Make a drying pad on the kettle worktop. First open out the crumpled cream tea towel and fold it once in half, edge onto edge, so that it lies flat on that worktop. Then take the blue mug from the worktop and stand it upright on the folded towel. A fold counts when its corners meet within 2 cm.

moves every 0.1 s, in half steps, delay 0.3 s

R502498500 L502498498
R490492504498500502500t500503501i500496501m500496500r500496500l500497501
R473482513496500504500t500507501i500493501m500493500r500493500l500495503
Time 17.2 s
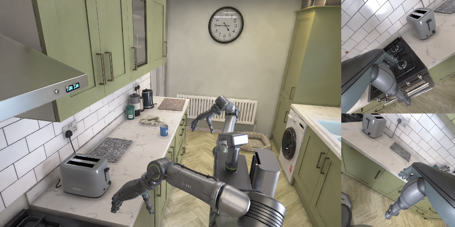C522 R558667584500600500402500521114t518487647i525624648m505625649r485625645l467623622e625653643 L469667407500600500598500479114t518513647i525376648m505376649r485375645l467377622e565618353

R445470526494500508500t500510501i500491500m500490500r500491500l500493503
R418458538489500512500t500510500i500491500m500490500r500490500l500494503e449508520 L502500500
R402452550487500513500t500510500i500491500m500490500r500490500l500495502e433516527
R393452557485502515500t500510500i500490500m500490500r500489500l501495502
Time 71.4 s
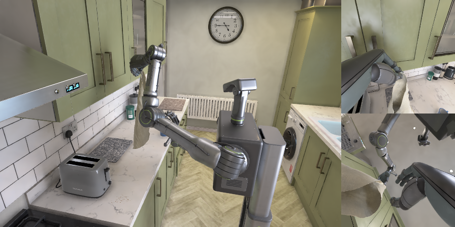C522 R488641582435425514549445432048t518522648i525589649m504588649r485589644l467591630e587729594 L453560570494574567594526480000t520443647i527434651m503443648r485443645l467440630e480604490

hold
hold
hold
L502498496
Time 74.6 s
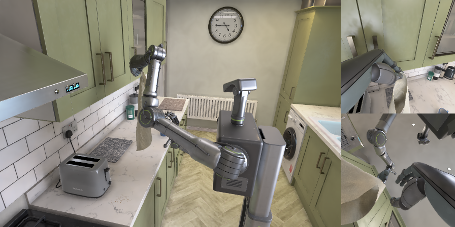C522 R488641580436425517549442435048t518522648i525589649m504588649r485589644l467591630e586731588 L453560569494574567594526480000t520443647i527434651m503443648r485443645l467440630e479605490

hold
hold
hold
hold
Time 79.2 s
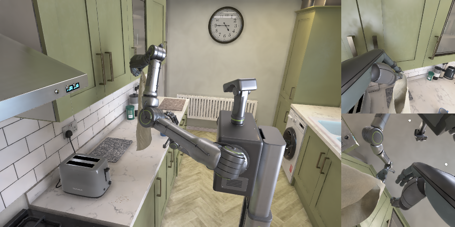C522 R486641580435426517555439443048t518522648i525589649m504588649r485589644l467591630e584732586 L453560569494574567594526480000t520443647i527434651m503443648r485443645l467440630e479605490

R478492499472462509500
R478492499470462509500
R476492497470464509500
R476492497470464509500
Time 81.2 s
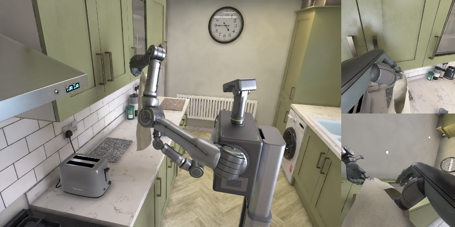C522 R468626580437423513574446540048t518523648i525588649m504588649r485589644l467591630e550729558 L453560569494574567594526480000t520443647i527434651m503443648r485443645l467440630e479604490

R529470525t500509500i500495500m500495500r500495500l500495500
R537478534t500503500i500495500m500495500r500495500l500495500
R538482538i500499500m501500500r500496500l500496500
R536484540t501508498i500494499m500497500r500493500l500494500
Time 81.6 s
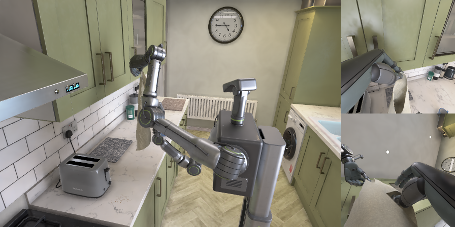C522 R468619581437424513574446540029t518532648i525579649m505579649r485579644l467582630e546727561 L453560569494574567594526480000t520443647i527434651m503443648r485443645l467440630e479604490

R534486540t500501500i500498500m500499500r500499500l501499500
R532484539t500503500i500498500r500499500l501500500
R532482539t501512497i500493498m500497499r500497500l500497500
R532476539t500501500i500499500m500499500r500501500l499500500
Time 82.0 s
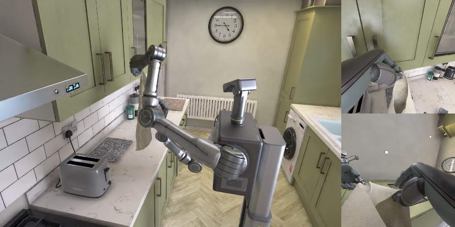C522 R474616588437424513574446540019t518538647i525574649m505576649r485573645l467576630e549727570 L453560569494574567594526480000t520443647i527434651m503443648r485443645l467440630e479604490

R532474537t499495501i500503500l500502500
R532472535t499492502i500505501r500503500
R533470533
R531470529
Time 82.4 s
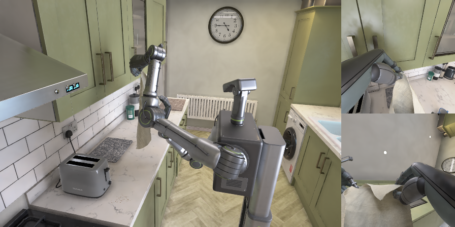C522 R479613595437424513574446540013t519542647i525571648m505574649r485573644l467576630e553726581 L453560569494574567594526480000t520443647i527434651m503443648r485443645l467440630e479604490

R527470527
R523476521
R517480515
R512486509
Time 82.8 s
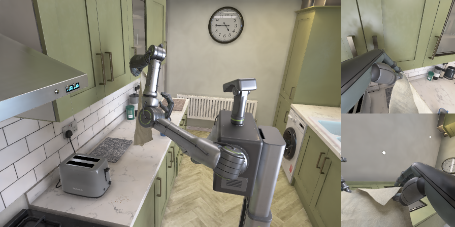C522 R483609601437424513574446540020t518537648i525574649m505574649r485575645l467578630e556723591 L453560569494574567594526480000t520443647i527434651m503443648r485443645l467440630e479605490

R508492502
R504496498
hold
hold
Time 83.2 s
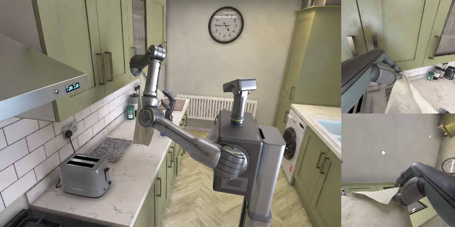C522 R486606604437424513574446540020t518536648i525574649m505574649r485575645l467578630e558721598 L453560569494574567594526480000t520443647i527434651m503443648r485443645l467440630e479605490

hold
hold
hold
hold
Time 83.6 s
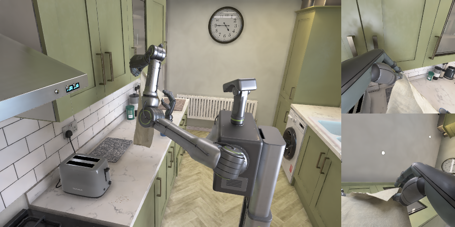C522 R486606604437424513574446540020t518536648i525574649m505574649r485575645l467578630e558721598 L453560569494574567594526480000t520443647i527434651m503443648r485443645l467440630e479605490

hold
hold
hold
hold
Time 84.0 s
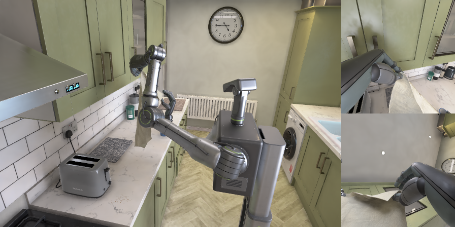C522 R486606604437424513574446540020t518536648i525574649m505574649r485575645l467578630e558721598 L453560569494574567594526480000t520443647i527434651m503443648r485443645l467440630e479604490

hold
hold
hold
hold
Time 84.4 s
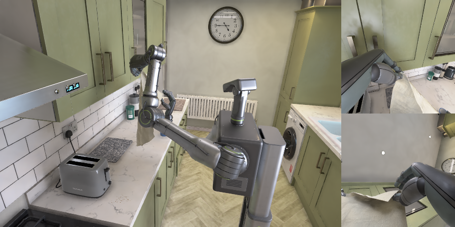C522 R486606604437423513574446540020t518536648i525574649m505574649r485575645l467578630e558721598 L453560569494574567594526480000t520443647i527434651m503443648r485443645l467440630e479604490

hold
hold
hold
hold
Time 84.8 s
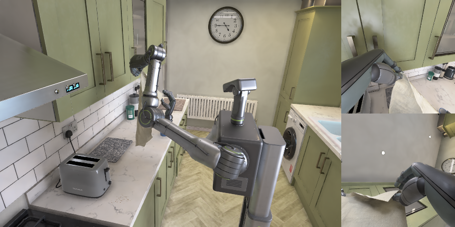C522 R486606604437423513574446540020t518536648i525574649m505574649r485575645l467578630e558721598 L453560569494574567594526480000t520443647i527434651m503443648r485443645l467440630e479604490

hold
hold
hold
hold
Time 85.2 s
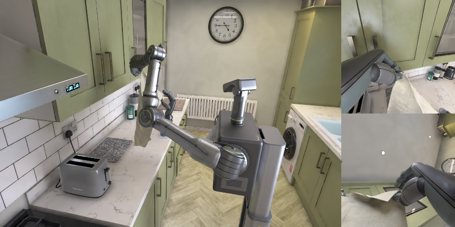C522 R486606604437423513574446540020t518536648i525574649m505574649r485575645l467578630e558721598 L453560569494574567594526480000t520443647i527434651m503443648r485443645l467440630e479604490

hold
hold
hold
hold
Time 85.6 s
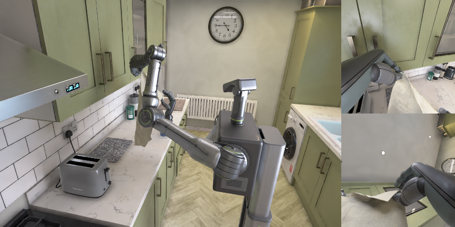C522 R486606604437423513574446540020t518536648i525574649m505574649r485575645l467578630e558721598 L453560569494574567594526480000t520443647i527434651m503443648r485443645l467440630e479604490

hold
hold
hold
hold
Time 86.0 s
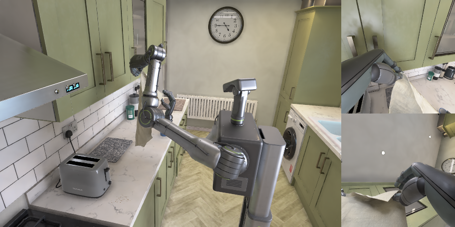C522 R486606604437424513574446540020t518536648i525574649m505574649r485575645l467578630e558721598 L453560569494574567594526480000t520443647i527434651m503443648r485443645l467440630e479604490

hold
hold
hold
hold
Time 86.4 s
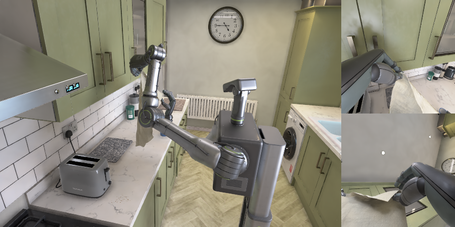C522 R486606604437424513574446540020t518536648i525574649m505574649r485575645l467578630e558721598 L453560569494574567594526480000t520443647i527434651m503443648r485443645l467440630e479604490

hold
hold
hold
hold
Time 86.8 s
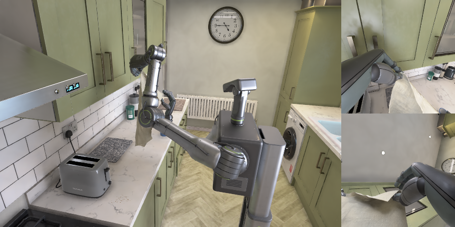C522 R486606604437423513574446540020t518536648i525574649m505574649r485575645l467578630e558721598 L453560569494574567594526480000t520443647i527434651m503443648r485443645l467440630e479604490

R504490498
R506480500t500502500i500499500m500499500r500498500l500498500
R508470502t500504499m500499500r500496500l500496500
R510462504t501512497i500495499m500498499r500495500l500495500
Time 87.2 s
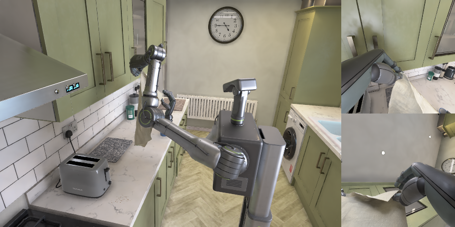C522 R486606604437424513574446540020t518536648i525574649m505574649r485575645l467578630e557721598 L453560569494574567594526480000t520443647i527434651m503443648r485443645l467440630e479604490

R510462504t500502500i500498500m500498500r500499500l500499500
R510464502t500504499i500498499m500499500r500498500l500498500
R506476500t501513496i500493498m500496499r500497500l500497500
Rt502521492i499489496m500494498
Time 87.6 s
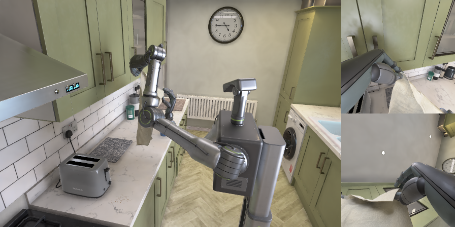C522 R487601606437424513574446540010t518544646i525571649m505572648r485571645l467573630e556717603 L453560569494574567594526480000t520443647i527434651m503443648r485443645l467440630e479605490

Rt502515494i499492497r500498500
Rt502514494i499491497m500496499r500498500l500498500
Rt504527485i499482493m501493497
Rt505533481i499479491m501491496
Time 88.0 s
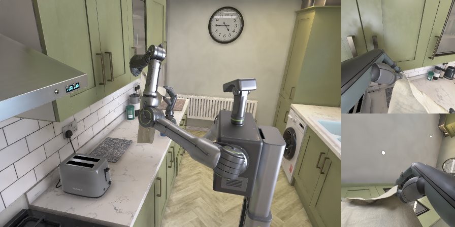C522 R487598606437424513574446540000t518553644i525567647m505568647r485568645l467571630e555716605 L453560569494574567594526480000t520443647i527434651m503443648r485443645l467440630e479605490

Rt506533481i499478491r500498500l500498500
Rm500492497
Rt507533480i502476490m500491496r500498500l500498500
Rt507534480i503475490m501491496r500498500l500498500
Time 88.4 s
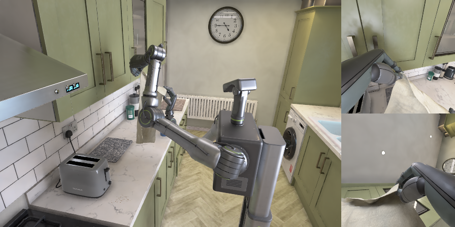C522 R487598606437424513574446540000t517555644i522568648m505565647r485566645l467568630e555716605 L453560569494574567594526480000t520443647i527434651m503443648r485443645l467440630e479604490

Rm501491496r500498500
Rt508535479i503474489
Rt505535479m501491496r500498500l501498500
Ri498473488
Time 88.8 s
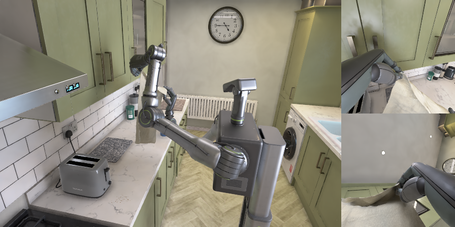C522 R487598606437424513574446540000t519555644i525568649m505563647r485563645l467566630e555716605 L453560569494574567594526480000t520443647i527434651m503443648r485443645l467440630e479604490

hold
Rt506535479r500499500
Rm500491496l500499500
hold
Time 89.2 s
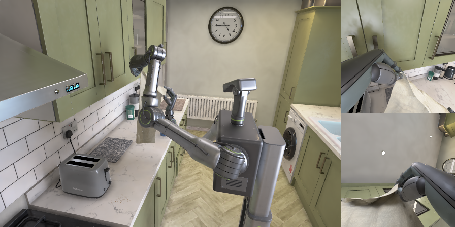C522 R487598606437424513574446540000t518556644i524568649m505562647r485562645l468564630e555716605 L453560569494574567594526480000t520443647i527434651m503443648r485443645l467440630e479604490

Ri499472487
Rt506536478r500499500
hold
Rl500499500
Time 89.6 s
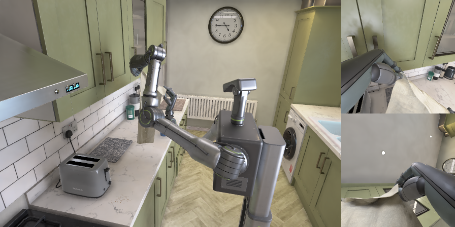C522 R487598606437424513574446540000t518556644i524568649m504561647r485561645l468563630e555716605 L453560569494574567594526480000t520443647i527434651m503443648r485443645l467440630e479604490

Ri497471487
hold
Rm501492496
hold
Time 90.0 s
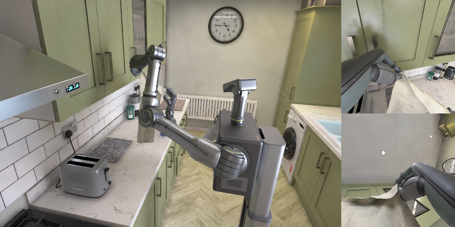C522 R487598606437424513574446540000t520557644i526568649m504560646r485560645l467562630e555716605 L453560569494574567594526480000t520443647i527434651m503443648r485443645l467440630e479604490

Rt506536478r500499500
hold
hold
Ri499470487
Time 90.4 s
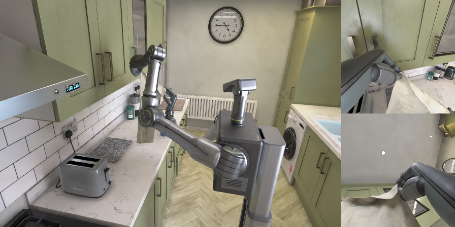C522 R487598606437424513574446540000t519556644i524568650m504559646r485560645l467562630e555716605 L453560569494574567594526480000t520443647i527434651m503443648r485443645l467440630e479604490

Rl500499500
Rt506537477m501492496
Rr500499500
Rm501492496
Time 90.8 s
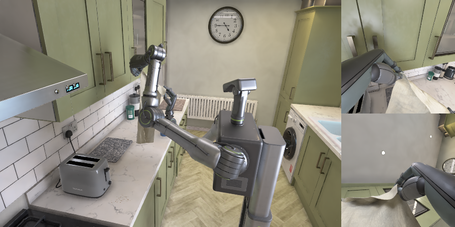C522 R487598606437424513574446540000t519556645i524568650m504559647r485559645l467562630e555716605 L453560569494574567594526480000t520443647i527434651m503443648r485443645l467440630e479604490

Rt506538477i499470486
hold
Rm501491495l500499500
Rt506538476
hold
Ri498469486
hold
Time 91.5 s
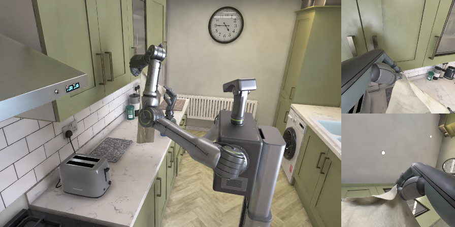C522 R487598606437424513574446540000t519556645i524568650m504559647r485558645l467561630e555716605 L453560569494574567594526480000t520443647i527434651m503443648r485443645l467440630e479604490

hold
Rr500499500
hold
hold
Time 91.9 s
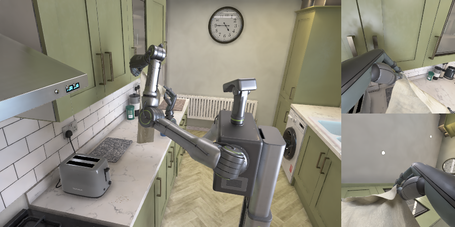C522 R487598606437424513574446540000t519557645i527568650m504559647r485558645l467560630e555716605 L453560569494574567594526480000t520443647i527434651m503443648r485443645l467440630e479604490

hold
hold
hold
hold
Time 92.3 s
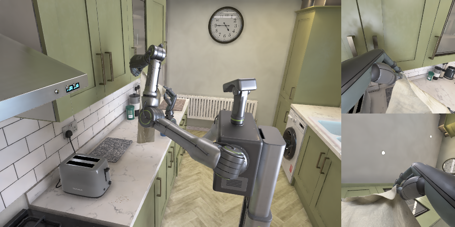C522 R487598606437424513574446540000t519557645i527568650m504559647r485557645l467560630e555716605 L453560569494574567594526480000t520443647i527434651m503443648r485443645l467440630e479604490

hold
hold
hold
hold
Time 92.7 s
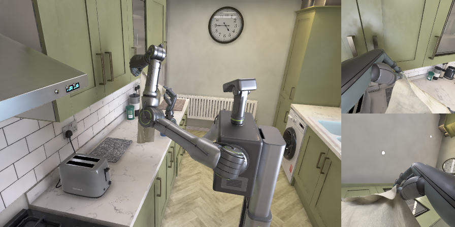C522 R487598606437424513574446540000t519557645i527568650m504559647r485557645l467560630e555716605 L453560569494574567594526480000t520443647i527434651m503443648r485443645l467440630e479604490

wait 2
R500498494502492500500 L502500490502500498500
R498498494504484498500 L501504484506500496500
R494500490508472496500 L497510474508500492500
R491500486510462494500 L495514466510500490500
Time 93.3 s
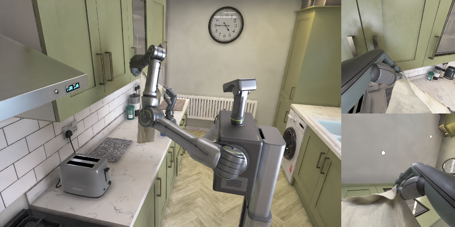C522 R487598606437424513574446540000t519557645i527568650m504559647r485557645l467560630e555716605 L453560569494574567594526480000t520443647i527434651m503443648r485443645l467440630e479604490

R489500481512456491500 L496516458510500490500
R489498479512454491500 L496518454510500490500
R489498477513454489500 L496516452510500490500
R487498475511454488500 L496516450510502490500
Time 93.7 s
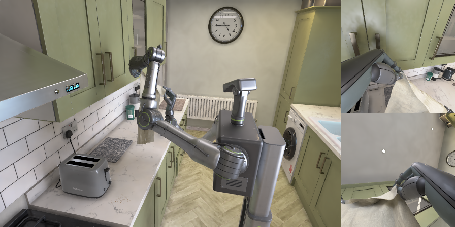C522 R486599604434425499566443549000t519557645i527568650m504559647r485557645l467560630e559714610 L452562565496571571595524481000t520443647i527434651m503443648r485443645l467440630e476609487

R487498471511454486500 L496516448508502490500
R485498469509454484500 L496516446508502490500
R485496467509454482500 L497516442508500490500
R486496465509454482500 L499516442508502490500
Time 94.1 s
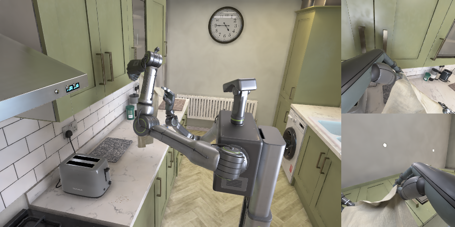C522 R484599600433429479550436559000t519558645i527568650m504559647r485557645l467560630e562712615 L452564559500567574596520482000t520443647i527434651m503443648r485443645l467440630e473613483

R488496465509454482500 L499516440508502490500
R488496463507456480500 L499516440508502490500
R488496461507456478500 L499516438506502490500
R488494457507456476500 L501516438506502490500
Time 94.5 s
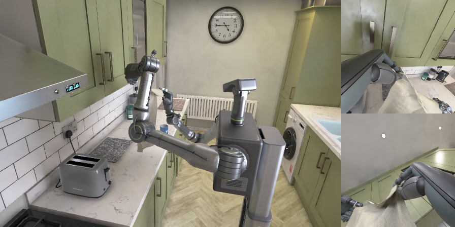C522 R481599594436437456524429566000t519558645i527568650m504559647r485557645l467560630e565708621 L451567550504562578597516483000t520443647i527434651m503443648r485443645l467440630e467619474

R488496457507458476500 L501516436506502490500
R488496455507458476500 L503518436506502492500
R490496456507460474500 L501518434506500492500
R490496454507460472500 L503518432504502492500
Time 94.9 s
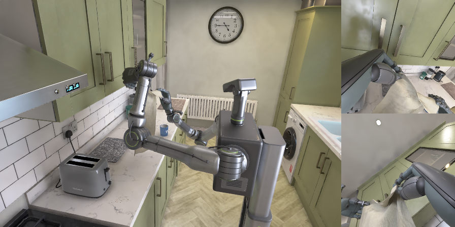C522 R478600587442447438498425566000t519558645i527568651m504559647r485557645l467560630e566703626 L450570540508558581598512482000t520443647i527434651m503443648r485443645l467440630e463623465

R490496452509460470500 L505520432504502490500
R492498452509462470500 L507520432504502490500
R492498450509464468500 L507522432504502490500
R494500450509464466500 L509520432502502492500
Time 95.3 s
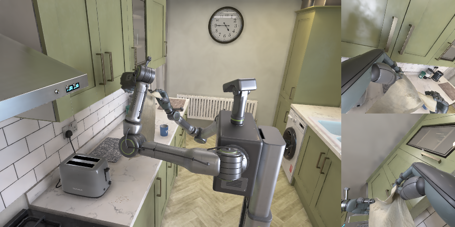C522 R477600581450456425476425561000t519558645i527568651m504559647r485557645l467560630e565700629 L450573531510555583598508482000t520443647i527434651m503443648r485443645l467440630e460627458

R496500448510464464500t505536477 L509522432502502492500
R498500448510466464500 L511524432502502492500
R498502448512468464500 L511526432502502492500
R498502446512470462500 L513526433502502492500
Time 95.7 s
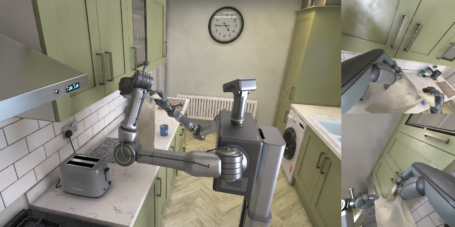C522 R475601572463469413447429548000t519559644i527568651m504559647r485557645l467560630e562694633 L451577520514552584598503482000t520443647i527434651m503443648r485443645l467440630e456630443

R500506448514472461500 L515528433500502492500
R502506448514474461500 L517530435500502492500
R504508452516478459500 L519532437500502492500
R504510454516480459500 L521532439498502494500
